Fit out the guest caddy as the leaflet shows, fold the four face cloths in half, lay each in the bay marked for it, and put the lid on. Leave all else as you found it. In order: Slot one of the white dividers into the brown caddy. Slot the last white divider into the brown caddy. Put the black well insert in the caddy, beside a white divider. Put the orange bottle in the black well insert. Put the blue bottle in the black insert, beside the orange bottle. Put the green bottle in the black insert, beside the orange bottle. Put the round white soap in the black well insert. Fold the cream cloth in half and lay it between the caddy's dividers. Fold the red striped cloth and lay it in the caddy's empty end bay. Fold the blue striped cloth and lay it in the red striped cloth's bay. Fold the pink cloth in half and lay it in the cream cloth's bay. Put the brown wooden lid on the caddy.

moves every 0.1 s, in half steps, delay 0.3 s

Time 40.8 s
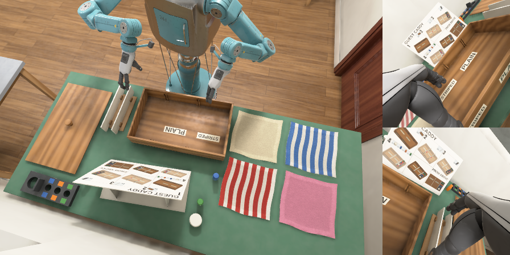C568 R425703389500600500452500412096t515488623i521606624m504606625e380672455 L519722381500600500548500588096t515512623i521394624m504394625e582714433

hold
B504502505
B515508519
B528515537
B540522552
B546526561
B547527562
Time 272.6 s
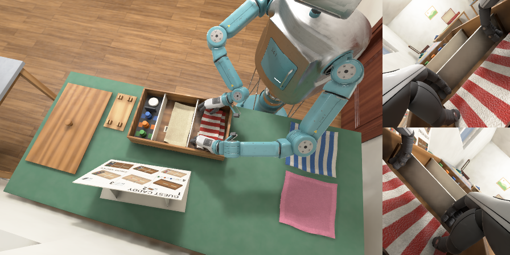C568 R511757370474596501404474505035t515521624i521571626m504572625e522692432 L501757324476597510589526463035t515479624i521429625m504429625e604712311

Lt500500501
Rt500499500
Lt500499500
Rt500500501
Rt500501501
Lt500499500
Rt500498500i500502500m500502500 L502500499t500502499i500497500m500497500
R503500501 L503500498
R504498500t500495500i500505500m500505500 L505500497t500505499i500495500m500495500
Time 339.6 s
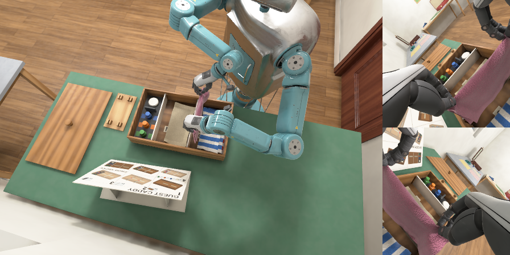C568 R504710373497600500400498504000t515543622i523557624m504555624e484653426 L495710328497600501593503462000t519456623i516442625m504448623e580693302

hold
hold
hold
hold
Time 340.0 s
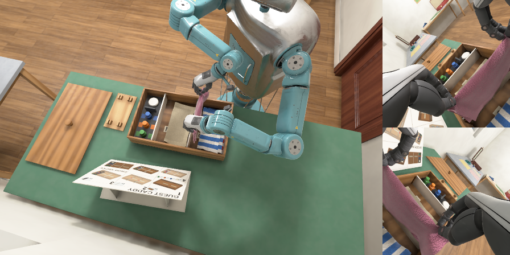C568 R504710373497600500400498504000t515543622i523557624m504555624e484653426 L495710328497600501593503462000t519456623i516442625m504448623e580693302

hold
hold
R502504499 L502504499
R503508498 L502508499
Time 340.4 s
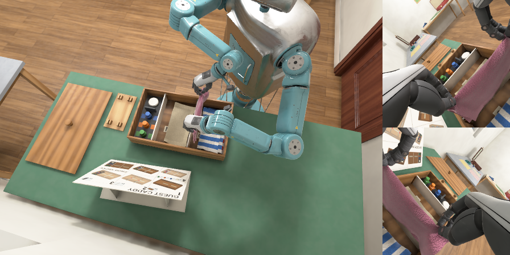C568 R504710373497600500400498504000t515543622i523557624m504555624e484653426 L495710328497600501593503462000t519456623i516442625m504448623e580693302

R505512497 L503512498
R505514497 L505514497
R505518497 L505518497
R508520498 L507520496
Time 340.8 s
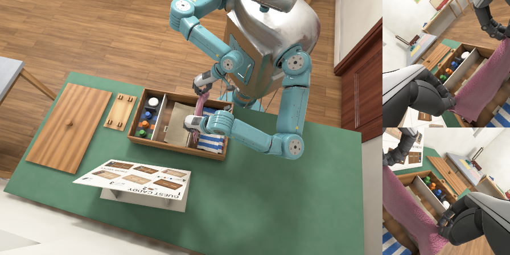C568 R505710373497600500400497504000t515543622i523557624m504555624e484653426 L495710327497600501593503462000t519456623i516442625m504448623e581694302

R508522498 L508522498
R509524495500502500500 L508524498
R506526494 L503524498
R501526497 L498526497
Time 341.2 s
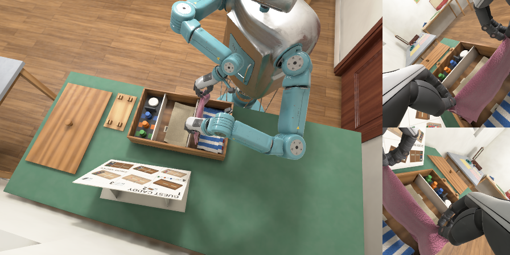C568 R506714372498600500400498504000t515543622i523557624m504555624e485655425 L496714327497600501593503462000t519456623i516442625m504448623e583695302

R489522502 L488522500
R480518505501500502500e487516510 L480518505
R469514506e479524516 L470514508501502502500
R461514509499500503500e477522520 L463514508
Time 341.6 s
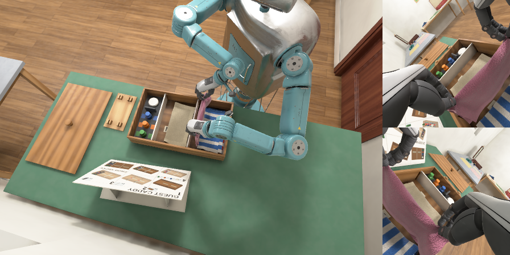C568 R507719371497600500400497504000t515543622i523556624m504555624e486658423 L497719326497600501593503462000t519456623i516442625m504448623e585696303

R459514510499500503500e476516523 L459512510499500503500
R461512509e480518521 L459512510499500503500
R461514509500500504500e480526521 L461514509500500504500
R464518509e483524519 L463518508502500503500
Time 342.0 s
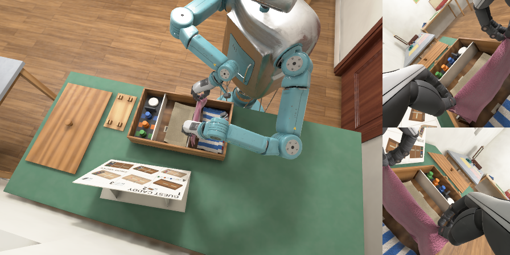C568 R501722372496600500400496504000t514543622i523556624m504555624e483662426 L491723327497600502592504461000t519456623i516442625m504448623e581699305

R466522508500500504500e485528518 L466522508503500505500
R466522508501500506500e487532517 L466522508501500506500
R467524507501500506500e488530516 L467524507501498506500
R466524508500500507500e488526516 L467524507501500506500
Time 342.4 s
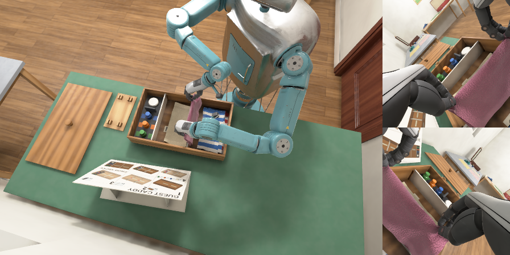C568 R493726374494600500400494504000t514543622i523557624m504555624e479667430 L483726329495600502592506461000t519456623i516442625m504448623e574701307

R467524507500500507500 L469526506501500506500
R470526508500500507500t504522489 L469526506503500505500
R473526506500500507500e497498506 L471526505504500507500
R475528505500500507500e500488500 L475528505502500508500
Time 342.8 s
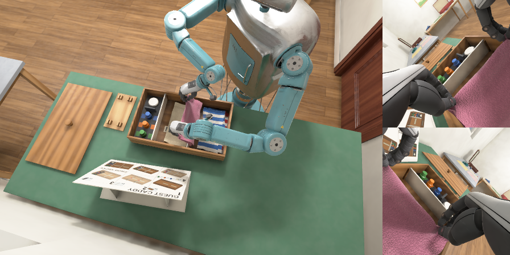C568 R486730376490599501401490504000t514543622i523557624m504555624e476673434 L476730331491600504592510462000t519456623i516442625m504448623e570704310

R477528504501500506500e500492500 L478528506502500508500
R480528505501500506500 L480528505501500506500
R480528505500500507500 L480528505501500506500
R481528507500500507500 L480528505502498508500
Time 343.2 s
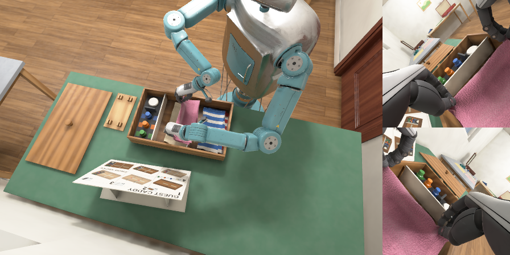C568 R480736377485599500401485504000t514544622i523557624m504555624e475673435 L470736332486599506591515462000t519456623i516442625m504448623e567707313

R482528506500500507500 L481528504504498507500
R482526506 L483526503503500505500
R483526503500500504500 L483526503500500504500
R483524503 L483524503500500504500
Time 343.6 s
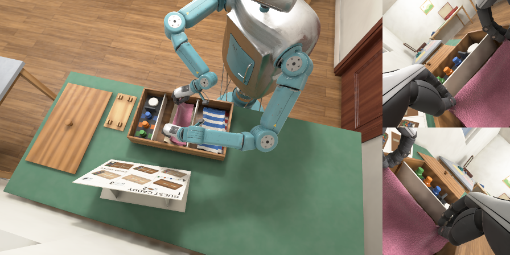C568 R475742378480598501402480504000t514544622i523557624m504555624e475675435 L465742333482598507591519462000t519456623i516442625m504448623e565710316

R485524502499500503500 L484524505502500503500
R484522505499500503500 L486522504
R485522506 L486522504501500502500
R486520504501500502500 L486520504499500503500
